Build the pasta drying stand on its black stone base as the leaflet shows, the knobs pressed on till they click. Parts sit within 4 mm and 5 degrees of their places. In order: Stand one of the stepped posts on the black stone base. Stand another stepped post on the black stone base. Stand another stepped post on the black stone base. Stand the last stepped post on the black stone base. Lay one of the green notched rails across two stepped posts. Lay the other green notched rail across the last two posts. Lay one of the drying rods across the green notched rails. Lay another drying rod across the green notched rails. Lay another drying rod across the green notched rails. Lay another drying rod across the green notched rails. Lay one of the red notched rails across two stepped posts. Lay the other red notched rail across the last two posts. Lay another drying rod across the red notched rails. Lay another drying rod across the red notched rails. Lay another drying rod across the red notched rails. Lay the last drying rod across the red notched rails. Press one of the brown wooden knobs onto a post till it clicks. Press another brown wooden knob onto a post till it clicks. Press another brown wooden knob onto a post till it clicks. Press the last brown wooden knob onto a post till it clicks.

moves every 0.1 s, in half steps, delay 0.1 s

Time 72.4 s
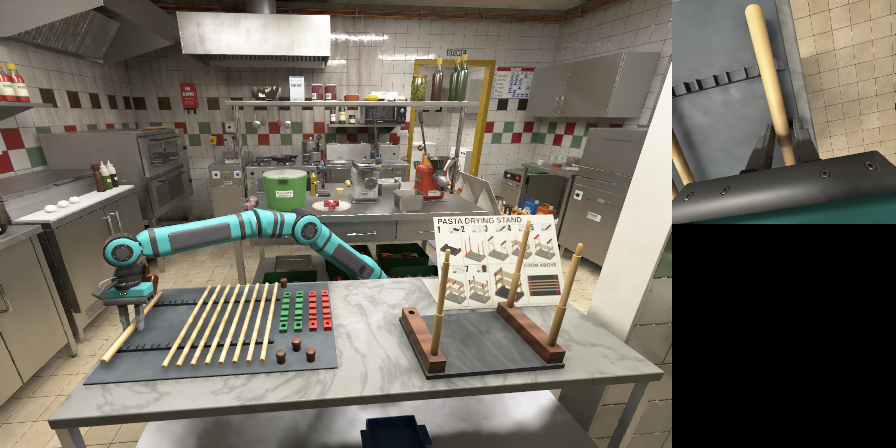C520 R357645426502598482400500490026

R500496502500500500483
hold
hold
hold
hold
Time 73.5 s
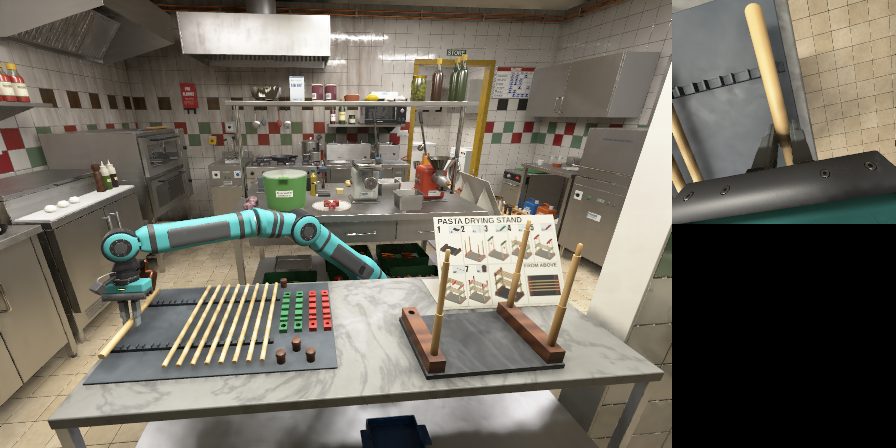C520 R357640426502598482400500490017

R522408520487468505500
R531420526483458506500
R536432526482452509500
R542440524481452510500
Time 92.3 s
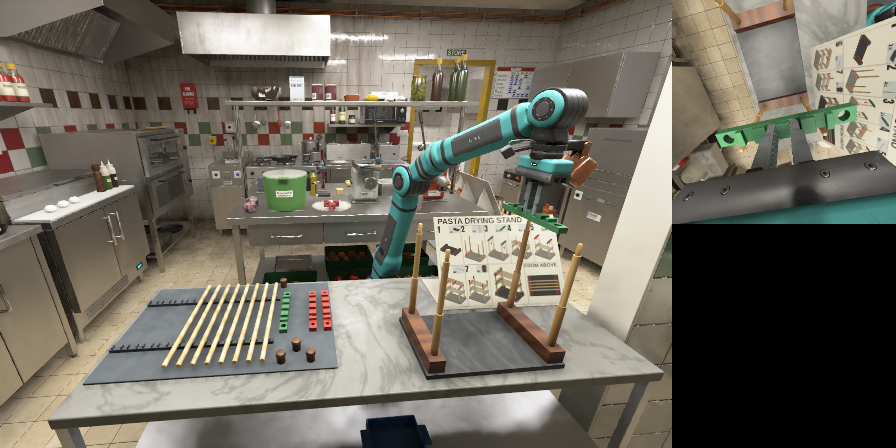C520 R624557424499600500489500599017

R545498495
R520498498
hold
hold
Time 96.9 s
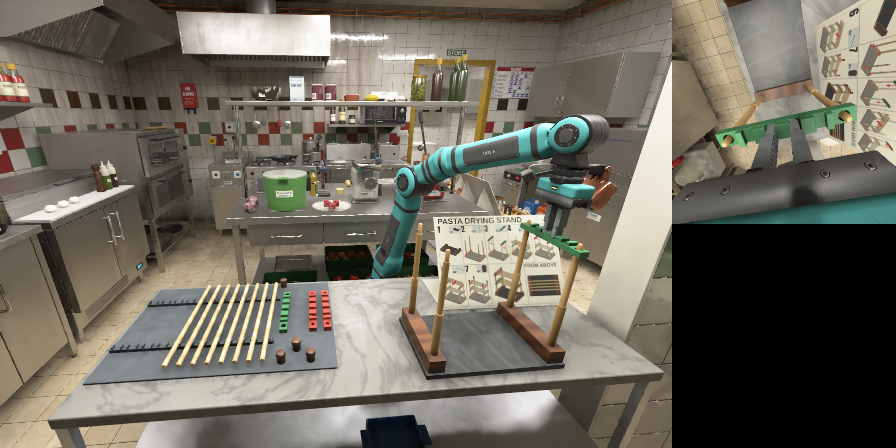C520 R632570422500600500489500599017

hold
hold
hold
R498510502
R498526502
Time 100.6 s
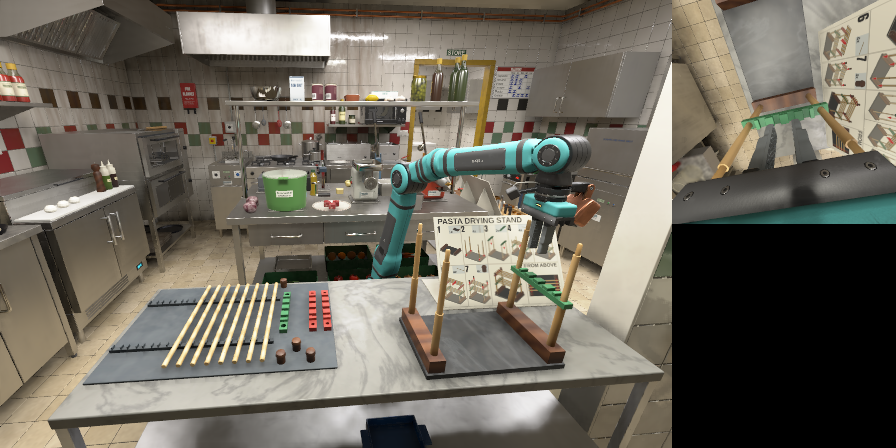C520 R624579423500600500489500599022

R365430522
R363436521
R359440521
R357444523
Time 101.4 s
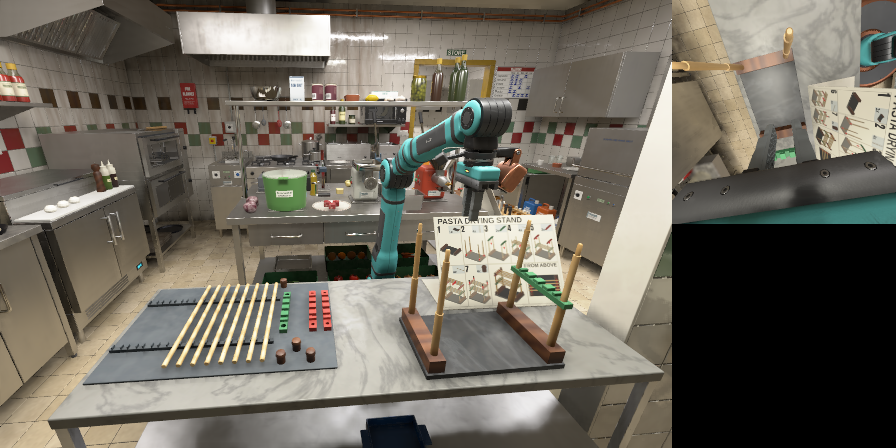C520 R581561429500600500489500599022

R351486524
R351498524
R351514524
R355530523
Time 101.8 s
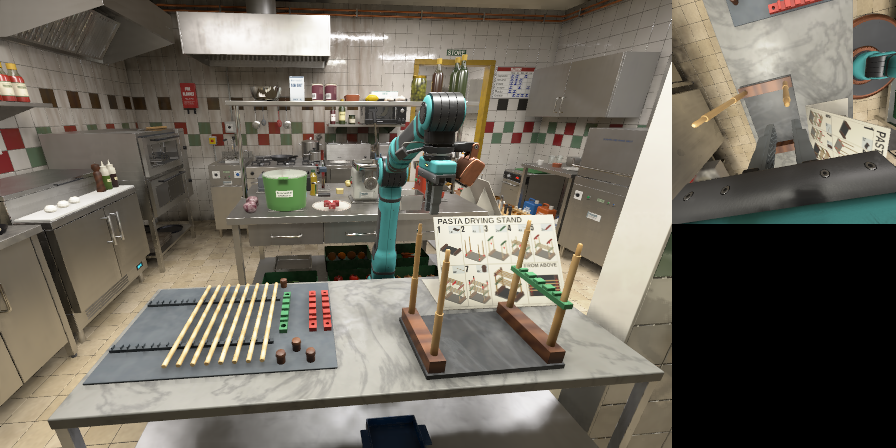C520 R558559433500600500489500599022

R359548523
R365562522
R371574522500502502500
R375584521
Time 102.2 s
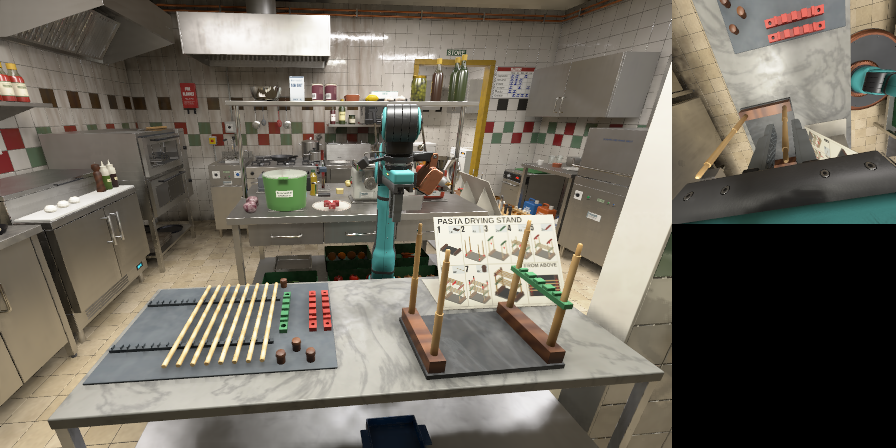C520 R536566436500600500489500599022

R381594520
R387600521
R392604519
R394606520
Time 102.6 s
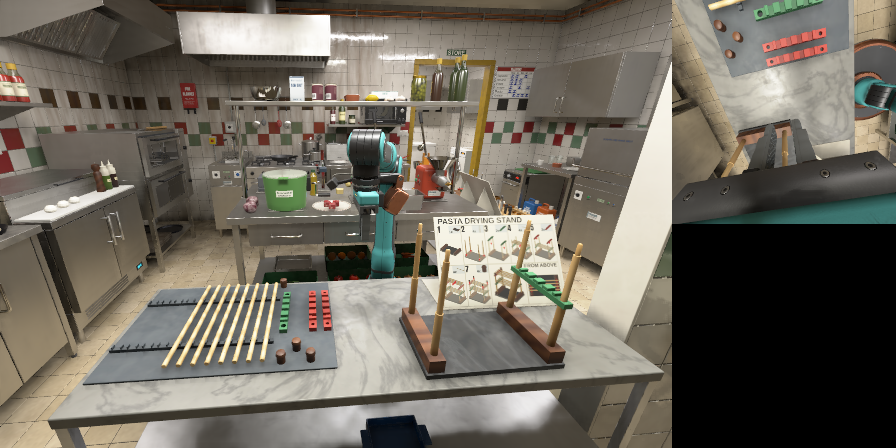C520 R515583439500600500490500600022

R393606522
R393604522
R391604523
R391602523
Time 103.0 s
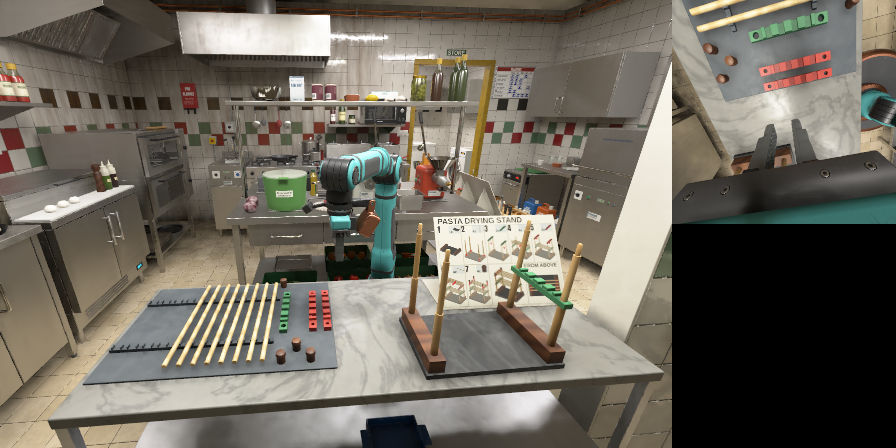C520 R501597441500600500490500600022

R389600525
R389598525
R389598525
R389596525
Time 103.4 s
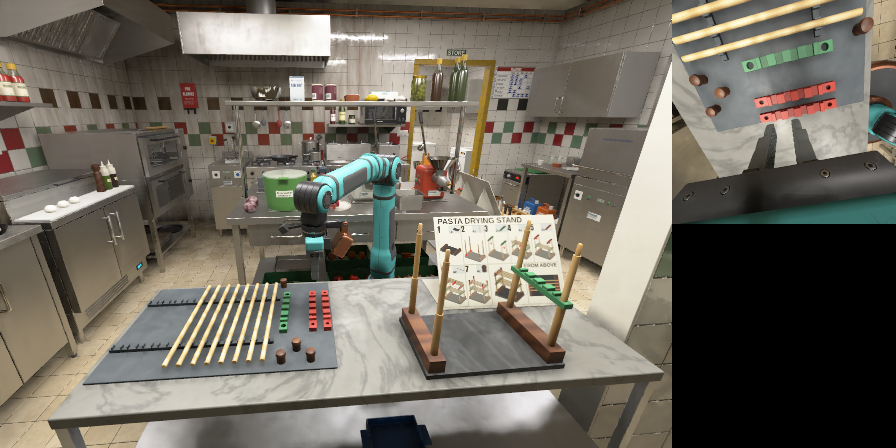C520 R481615445500600500490500600022

R393592526
R399586524
R420568520
R442548514
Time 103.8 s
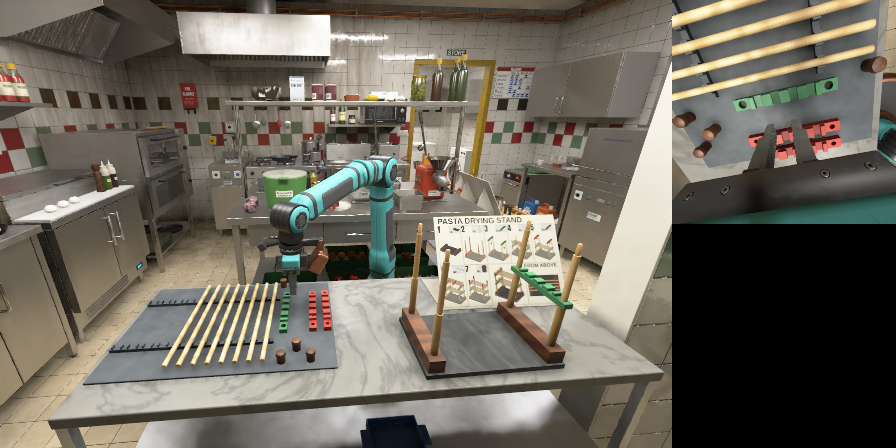C520 R465629448500600500490500600022

R467526509
hold
hold
hold
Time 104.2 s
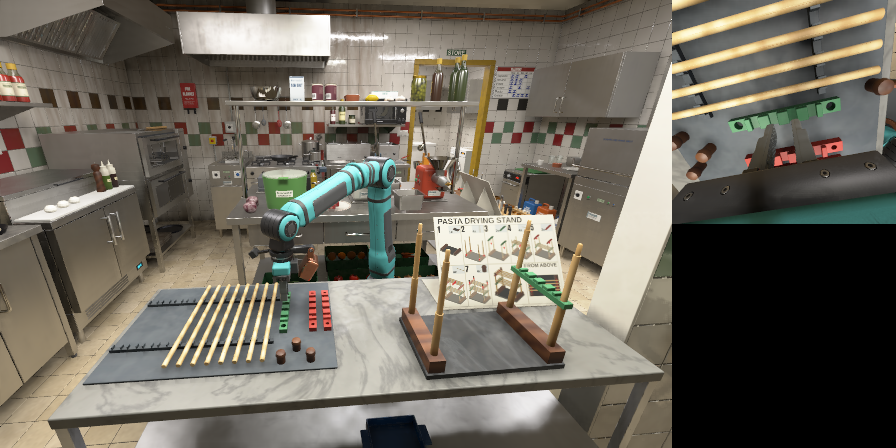C520 R461633449500600500490500600022

R500498502
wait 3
R502496504
hold
hold
R502506502
R502516502
R504534502
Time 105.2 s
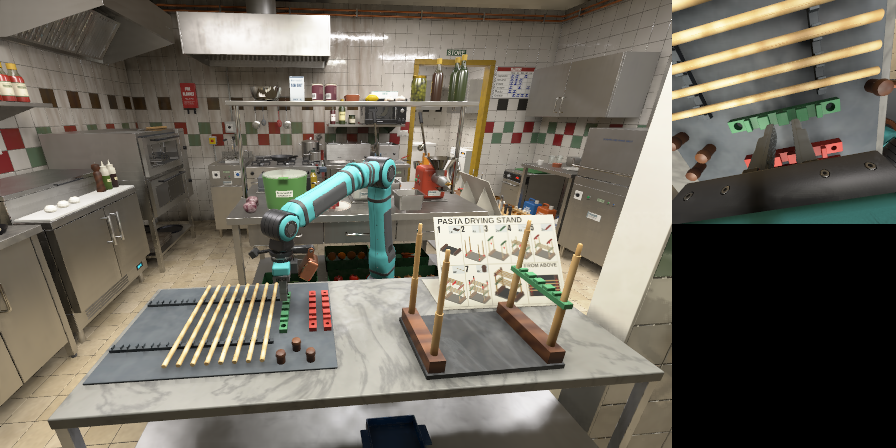C520 R461633449499600500490500600022

R504548502
R504548504
R504540502
hold
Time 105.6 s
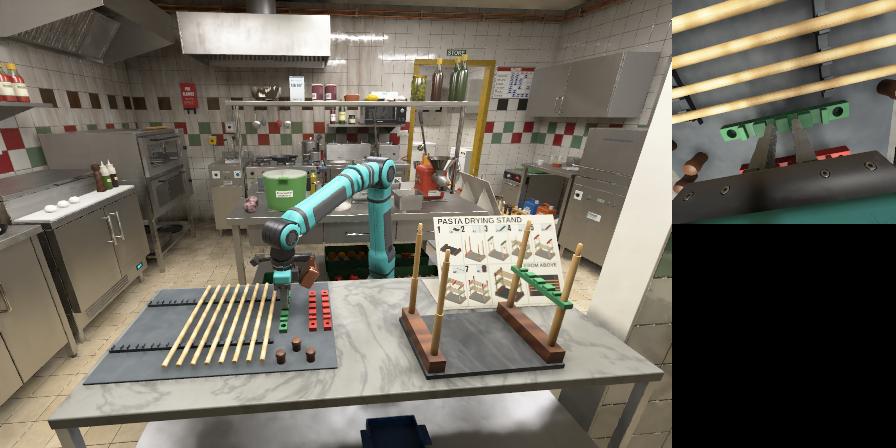C520 R461641449499600500490500600022

R502512502
hold
R502512502498502498487
hold
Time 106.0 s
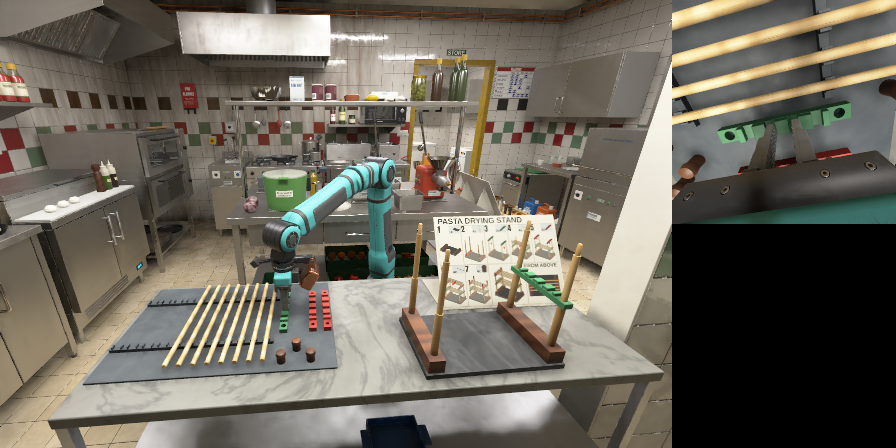C520 R461641449499600501490499600022

hold
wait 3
R502502502
R502494502500500500500
R502484502
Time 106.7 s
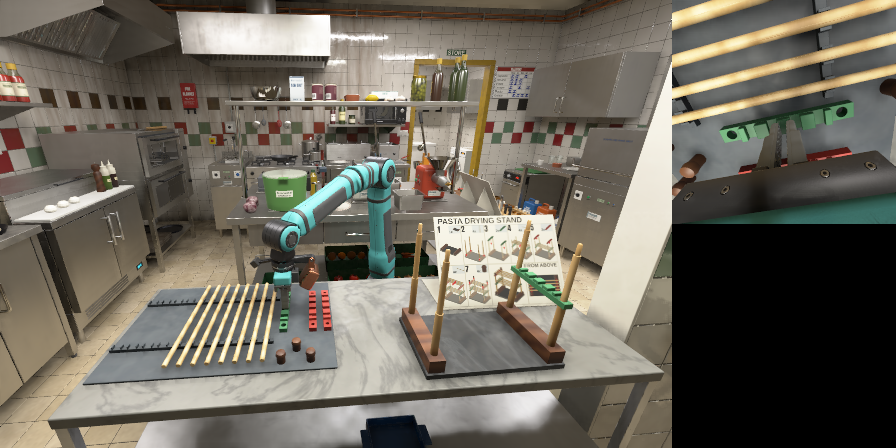C520 R461641449500600500491500600009

R502474502500500500513
hold
R500482504
hold
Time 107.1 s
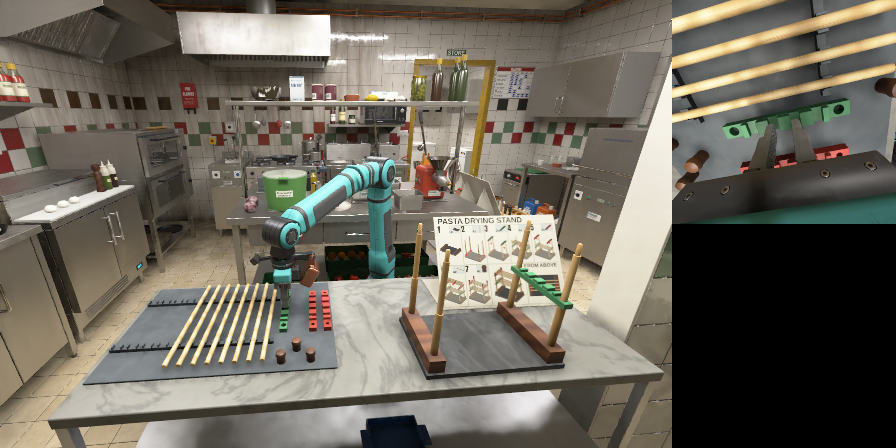C520 R462638449500600500491500600022

R500494502
hold
hold
R502506502
R500516504
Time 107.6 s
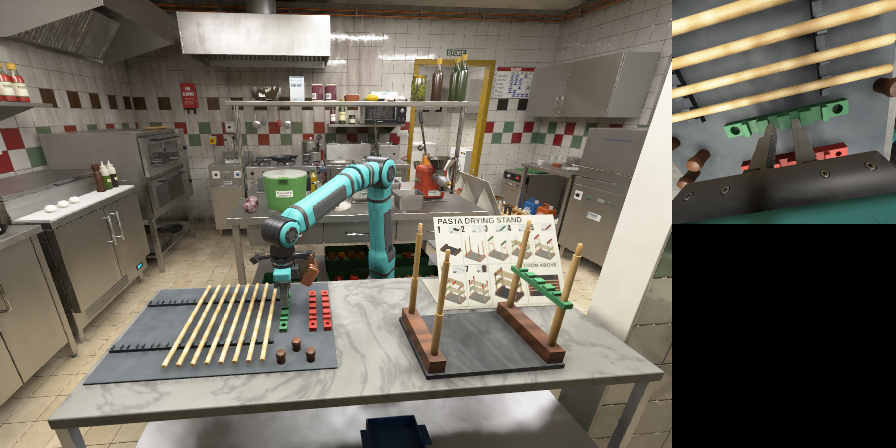C520 R461638449500600500491500600022

R500526504498500502500
R500528504
hold
hold
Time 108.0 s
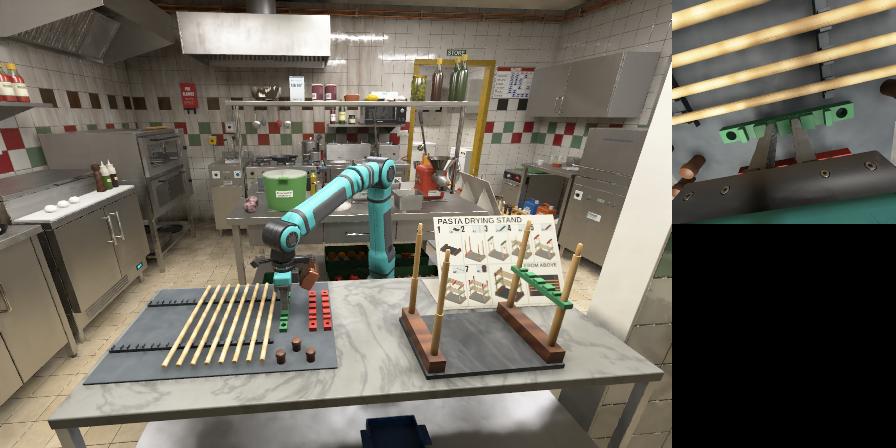C520 R461642449499600500491500600022

hold
hold
R502498502500500500487
hold
hold
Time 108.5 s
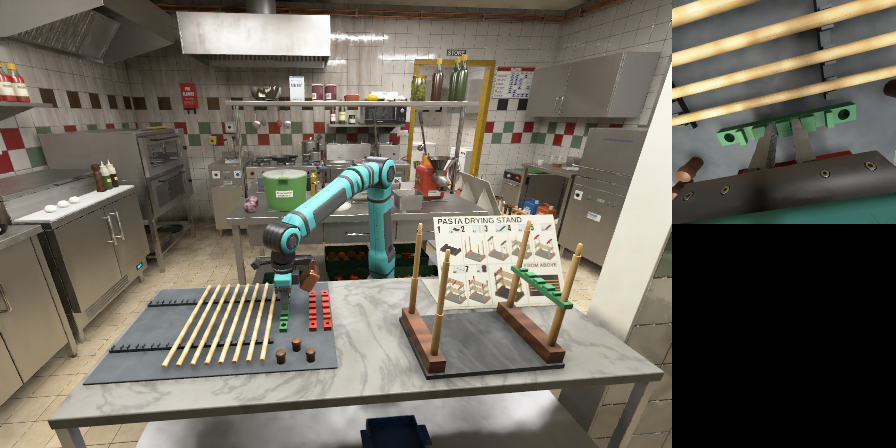C520 R461643449499600500491500600017

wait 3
R500486504
R500470502
R502440502
R508416499
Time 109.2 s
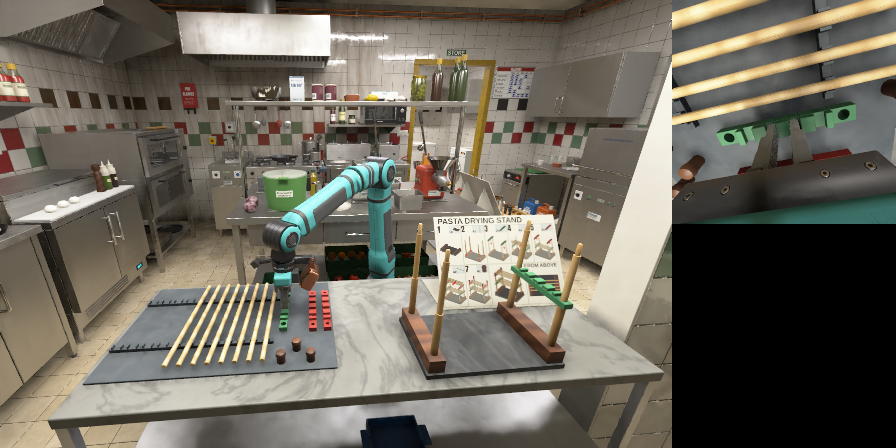C520 R461639449499600500491500600017

R531398491
R556392481
R581390471
R594394467
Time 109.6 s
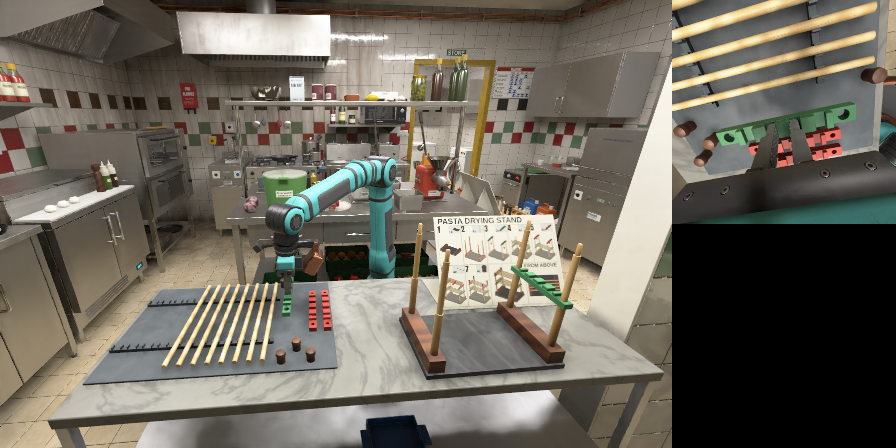C520 R468624447499600500491500600017

R600396463
R602398461
R604398462
R606400462
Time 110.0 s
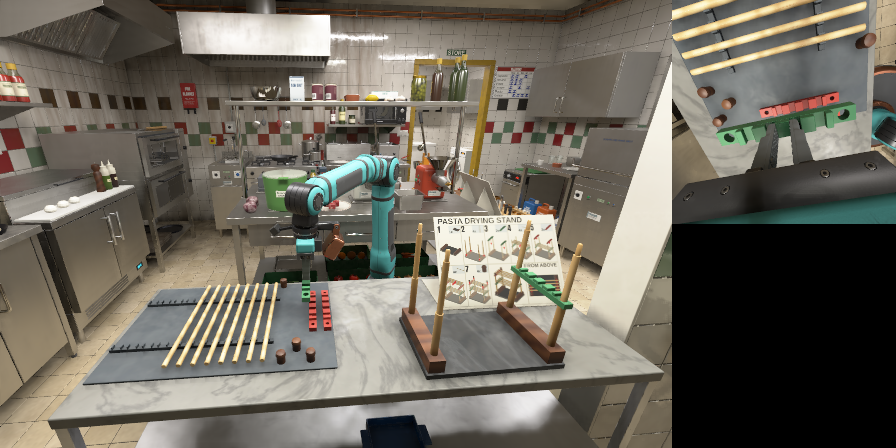C520 R481610441499600500491500600017

R606402462
R608404460
R608404460
R608404460500498498500
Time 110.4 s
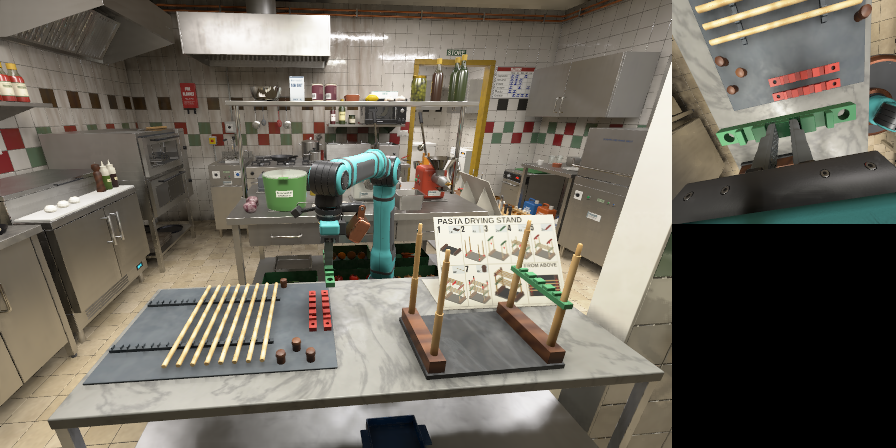C520 R500594434499600500491500600017

R610404462
R610406462
R610408461
R613410459
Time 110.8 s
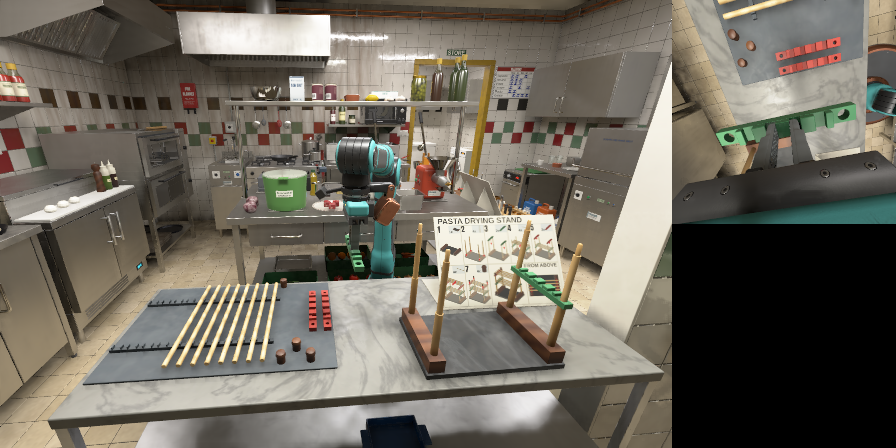C520 R516579428499600500490500599017

R613412459
R615414459
R619418460
R621424460498498500500
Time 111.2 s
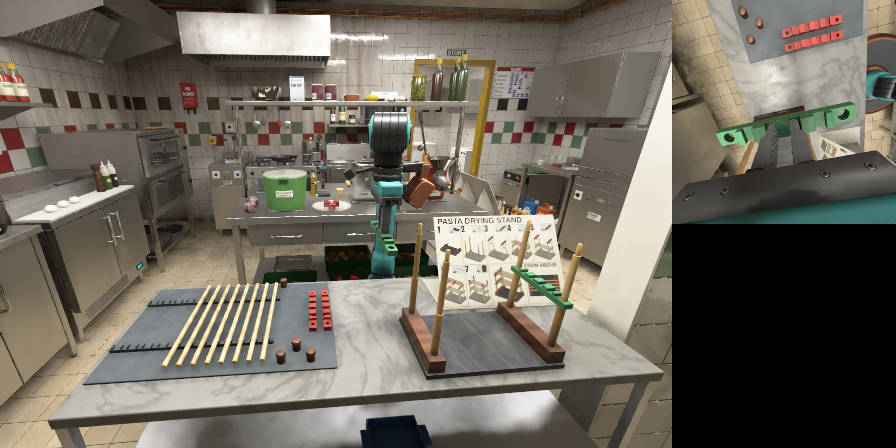C520 R534566421499600500490500599017

R622436464
R618452470
R597470478
R572484488
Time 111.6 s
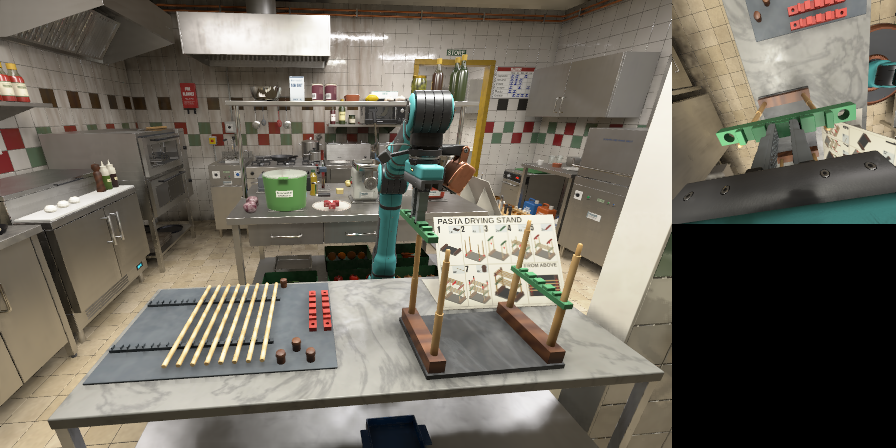C520 R550558416499600499489500599017

R543492495
hold
hold
hold
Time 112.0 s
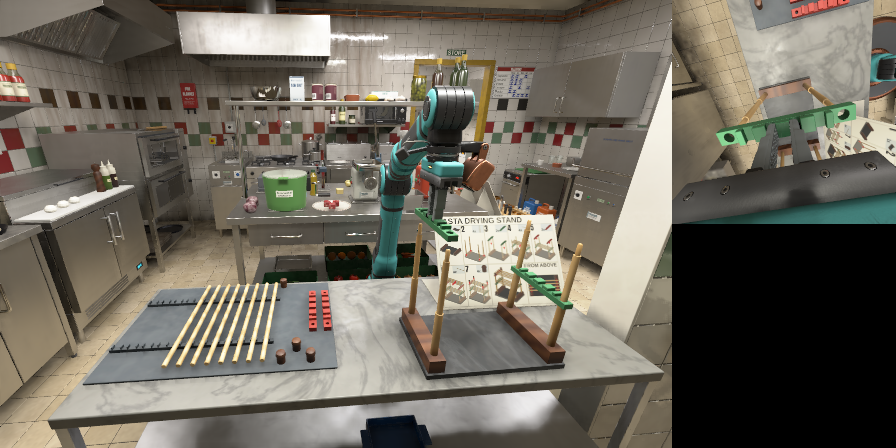C520 R557557414499600499489501599017

hold
R502506504
R504516504
R504530504
R504540504
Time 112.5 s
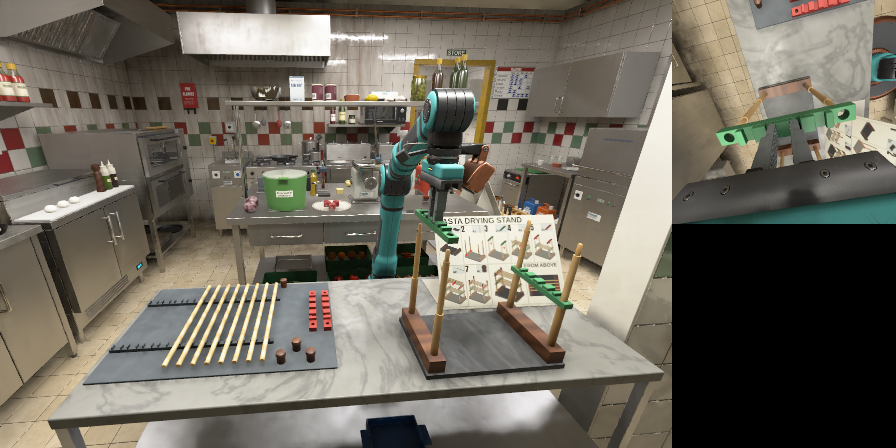C520 R558559414499600499489501599017

R502544504
R502544504
R500538504500500500500
R500532504
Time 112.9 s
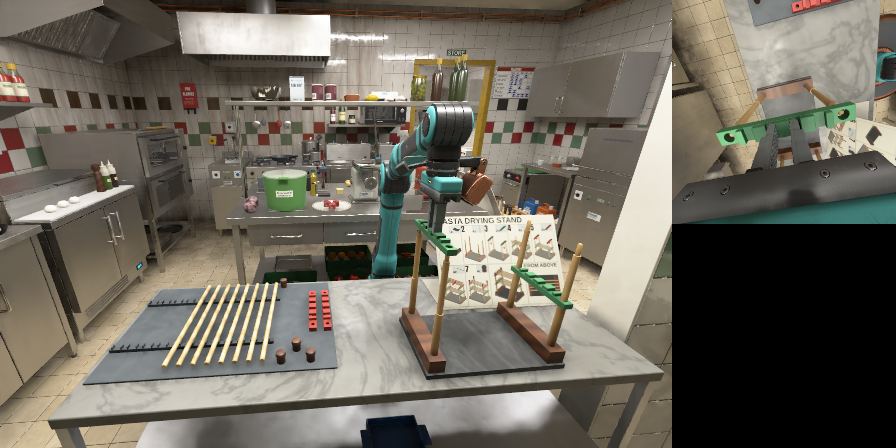C520 R558567414499600499489500599017

R500520502
R502510502
R502502502
hold
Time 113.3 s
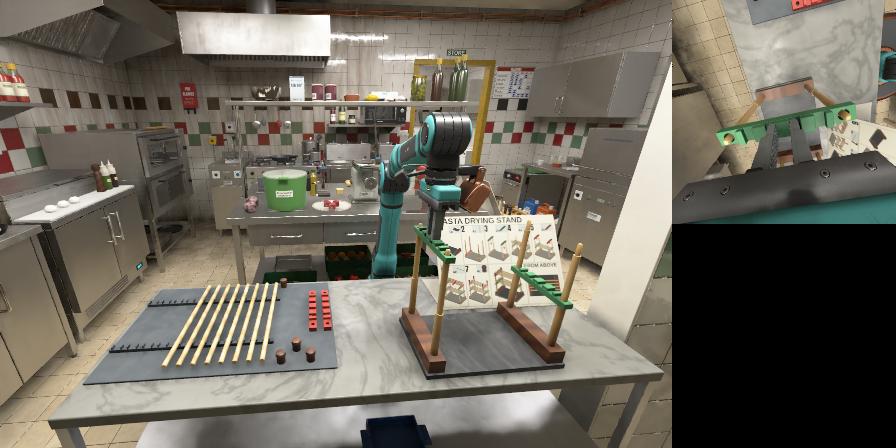C520 R557569414499600500489500599017

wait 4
R502502504
R502508504
hold
hold
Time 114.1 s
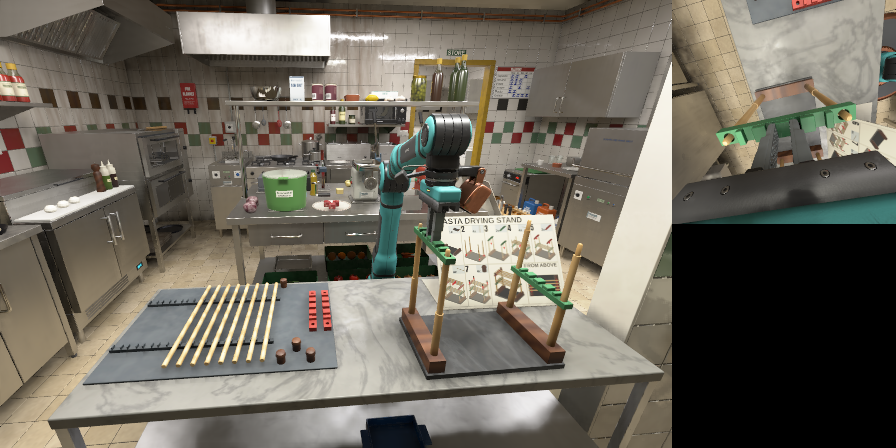C520 R558570414499600500489500599017

hold
hold
hold
R502512504
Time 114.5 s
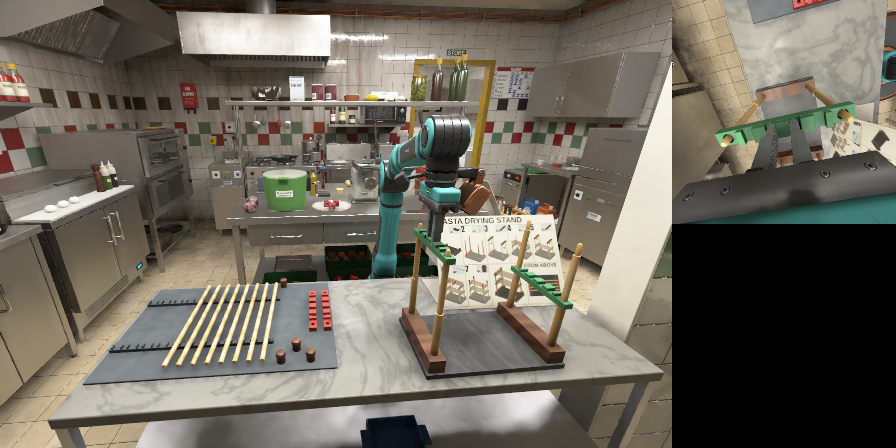C520 R558571414500600499489501599017

R502528504
R502554504
R500578504
R500592502
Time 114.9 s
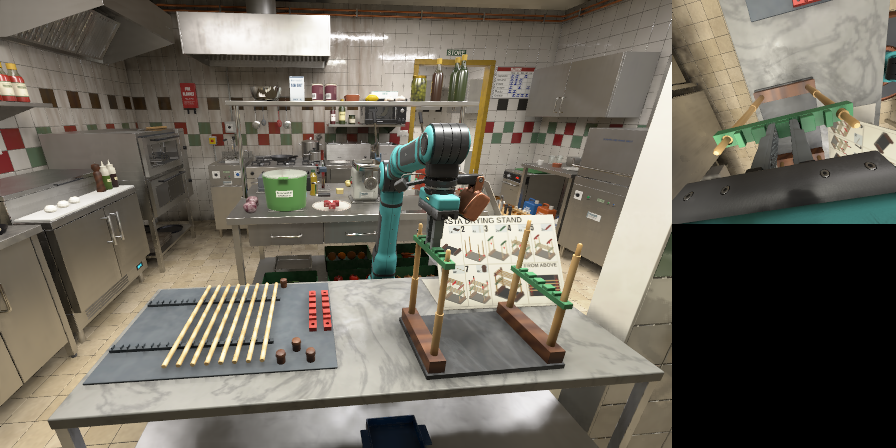C520 R558578414499600500489500599017

R500598504
R502600502
R502598502
R502582504
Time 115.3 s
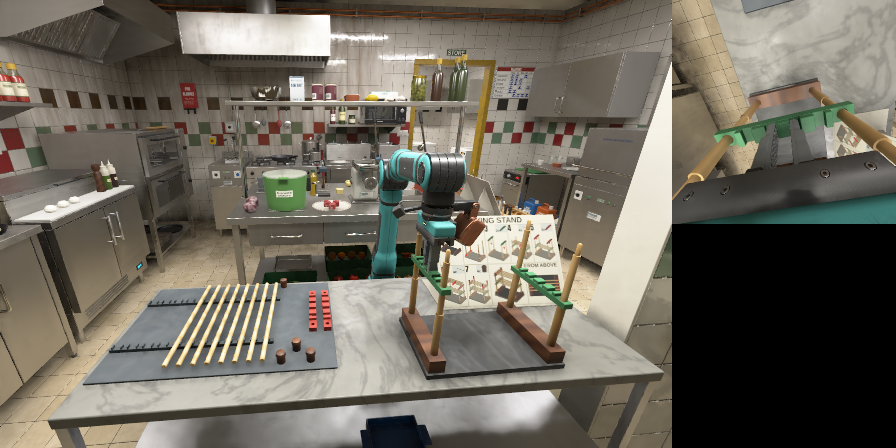C520 R558593414499600500489500599017

R502562504
R502540504
R502526504
hold
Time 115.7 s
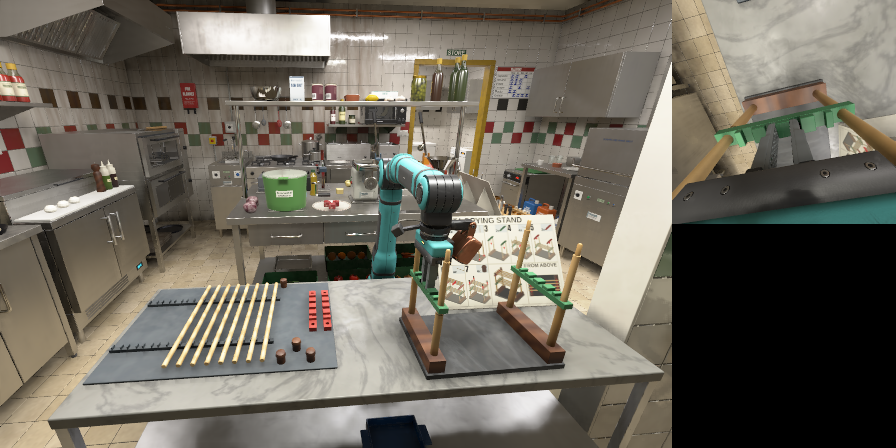C520 R558602414499600500489500599017

R500506502
hold
hold
hold
R502500502500502500510
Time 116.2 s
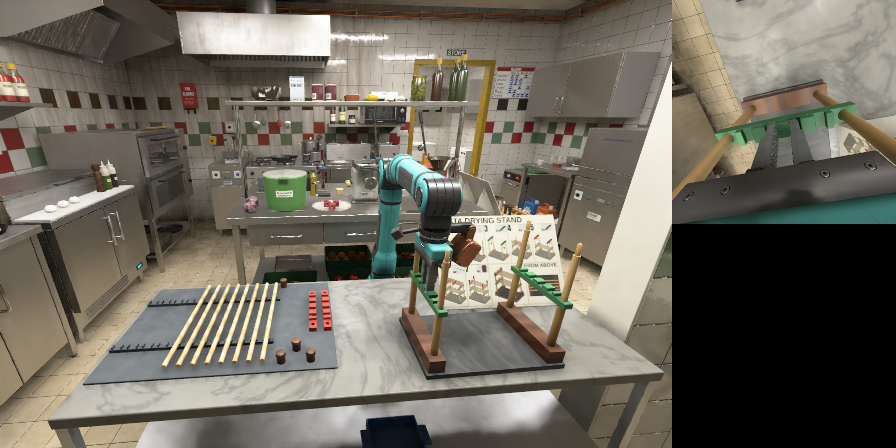C520 R558603414499600500489500599017

R502500502500502500505
hold
hold
hold
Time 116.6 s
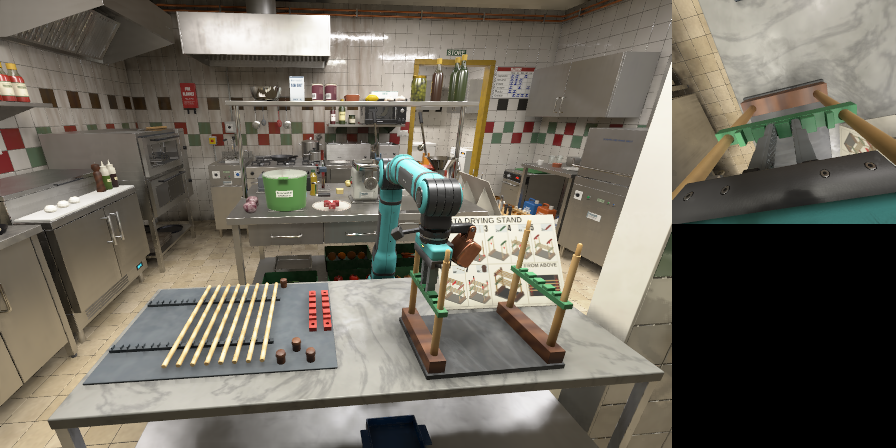C520 R558603414500600500490500599022

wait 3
R500484504
R500468504
R500438504
R500412502
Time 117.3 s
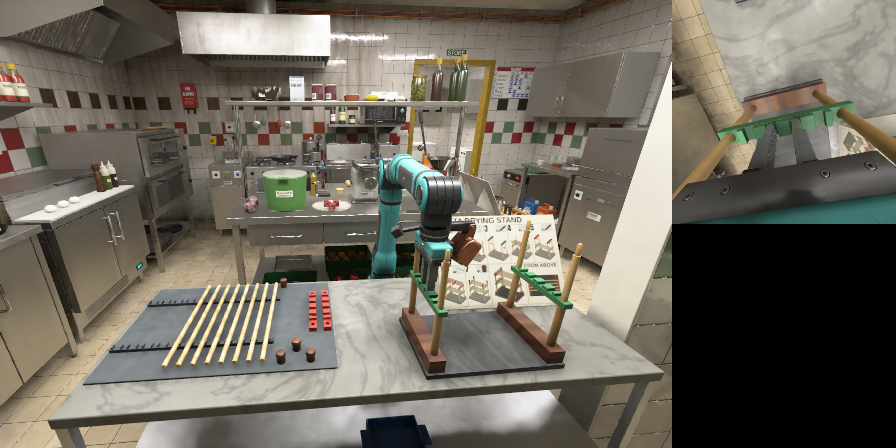C520 R557601414500600500490500599022

R496394504
R485386507500504500500
R454392515500516500500
R419406522500530500500
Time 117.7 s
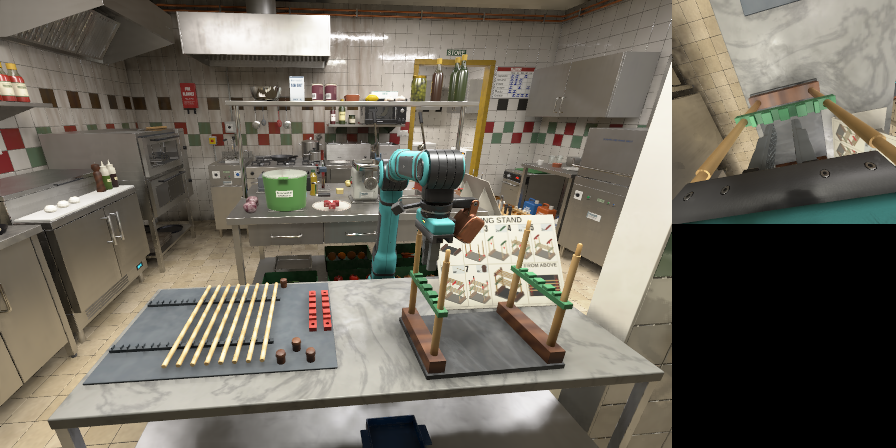C520 R556586414500600500491500600022

R389434531500542500500
R372464537500548502500
R369496540500552502500
R371520541500552502500
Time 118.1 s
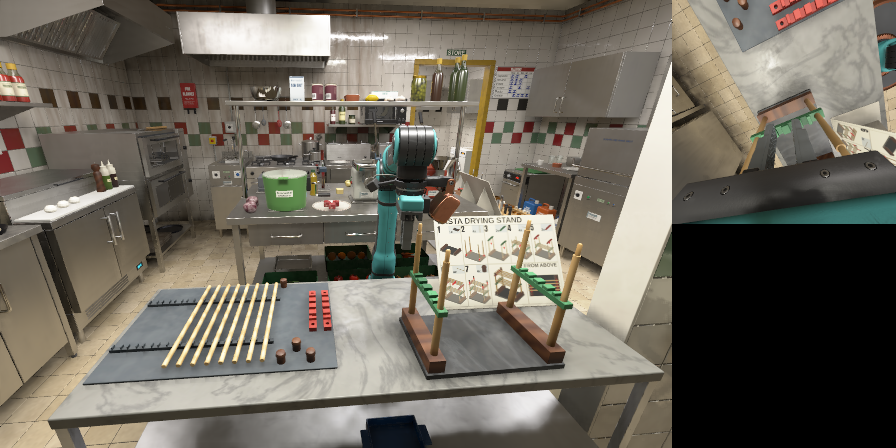C520 R540576418500600500512500599022

R373540542500552500500
R376554543500552500500
R377566544501552502500
R380574544499554503500
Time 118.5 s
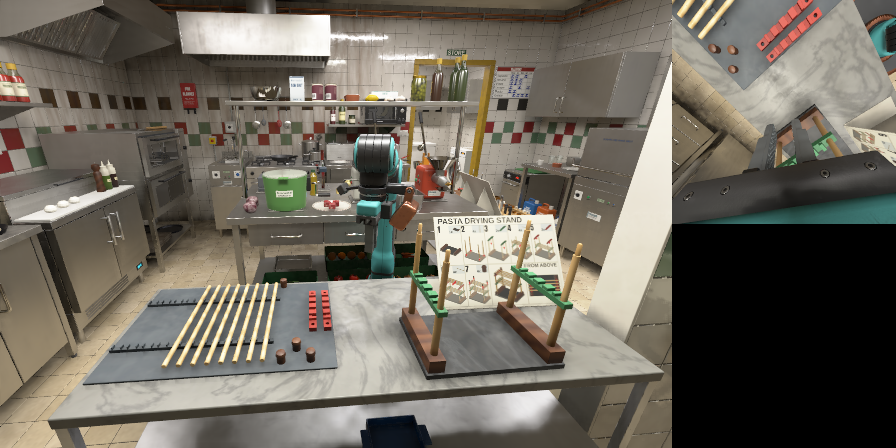C520 R520582425500600500539499592022

R379580543499554503500
R380584544498554501500
R382588542500552500500
R382590540500552500500
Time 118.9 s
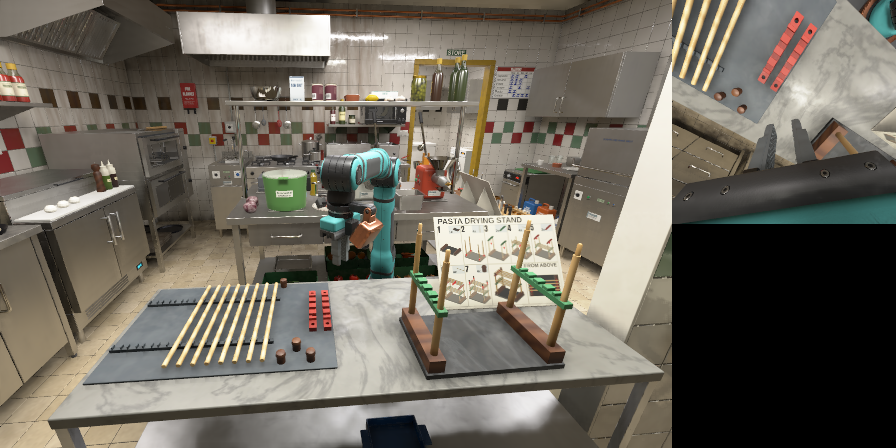C520 R501595431500600500564500577022

R384592538501552501500
R384592538500552503500
R384592538500552503500
R384592536499552502500
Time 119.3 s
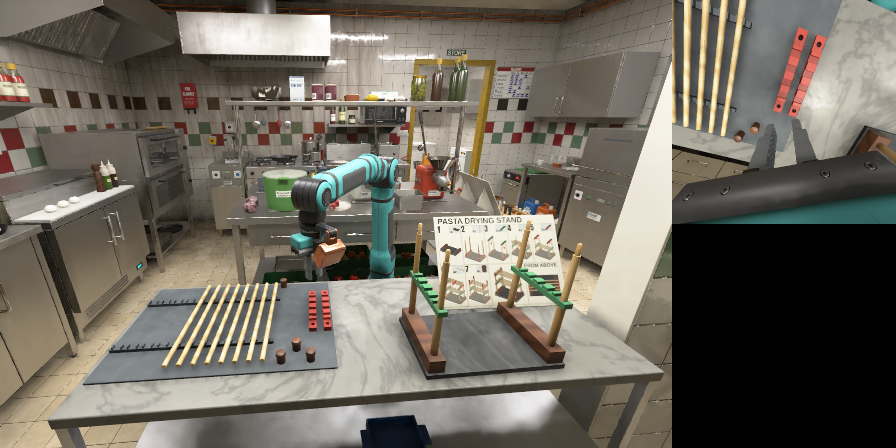C520 R483609436500600501583500556022

R383590535499552502500
R385590531499552502500
R388588529499550502500
R397582526500548500500
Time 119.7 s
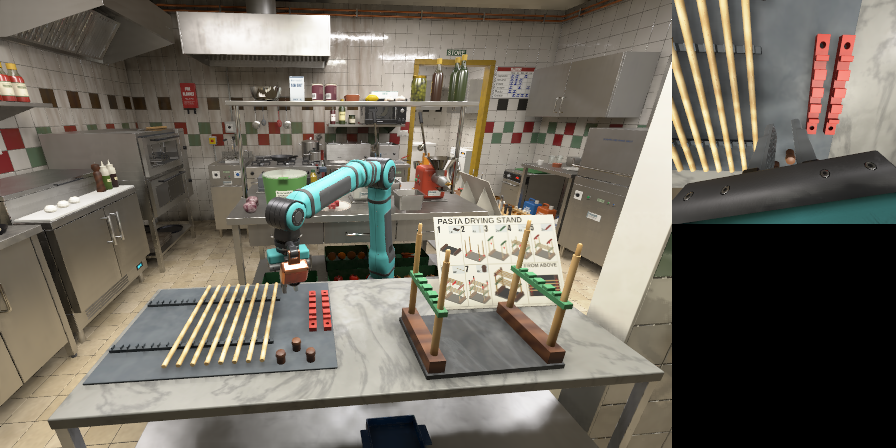C520 R465624441500600500595500531022

R417564522500538500500
R439546517500528500500
R466526511500516502500
hold
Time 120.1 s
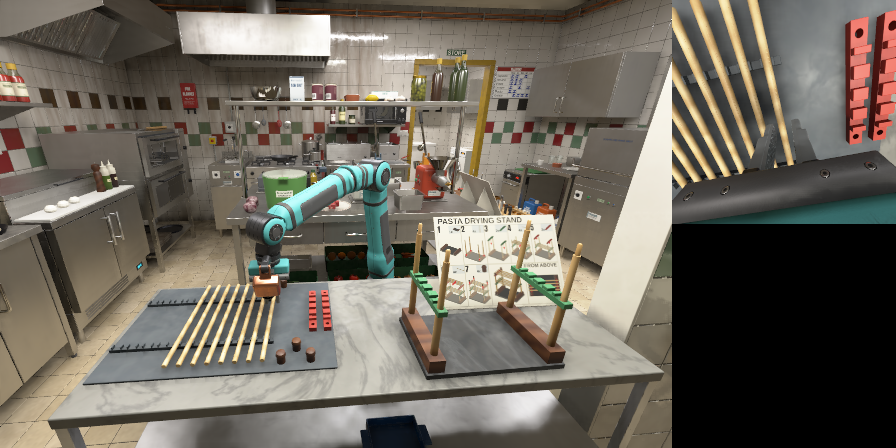C520 R452634444501600500599499511022

hold
hold
hold
R500506502
R500518502
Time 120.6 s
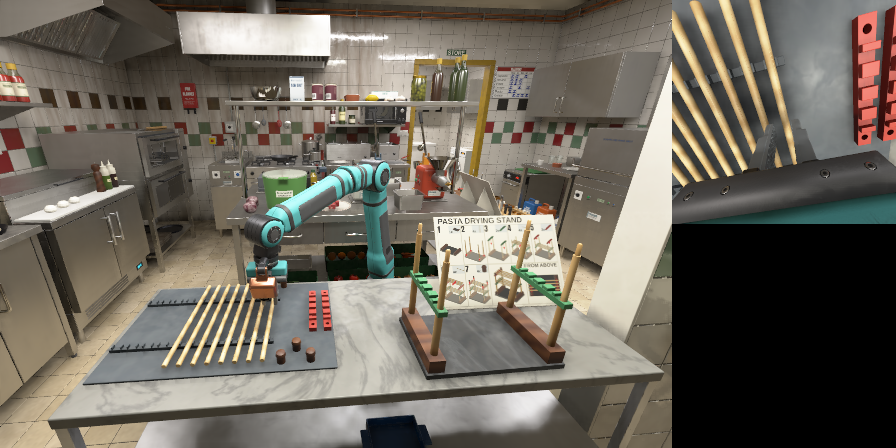C520 R451635444500600500600500509022

R500536502
R502550502
R502552502
R502542502
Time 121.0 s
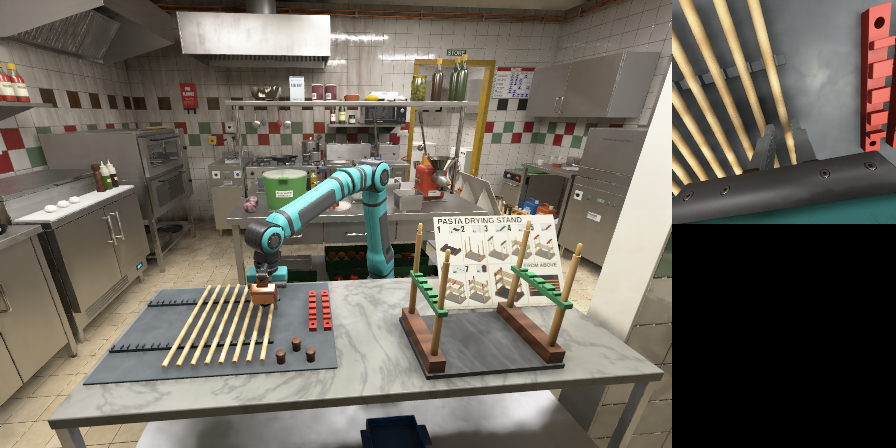C520 R451642444500600500600500509022

R502526502
hold
hold
hold
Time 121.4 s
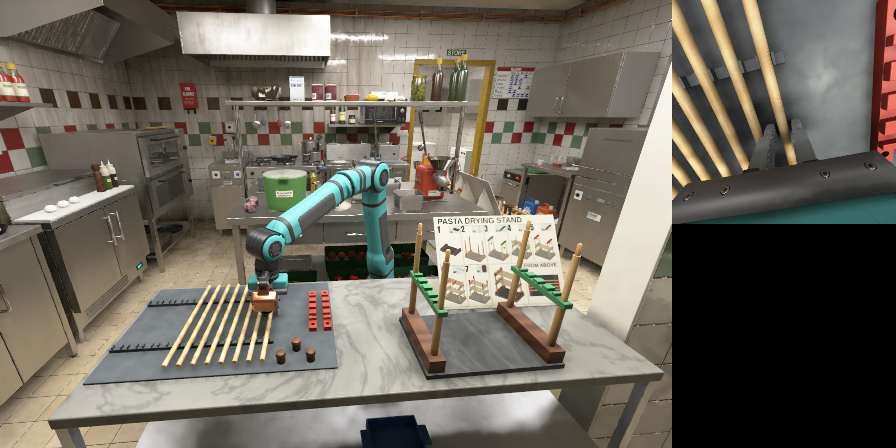C520 R451646444500600500600500509022

R500496502500500500484
hold
hold
hold
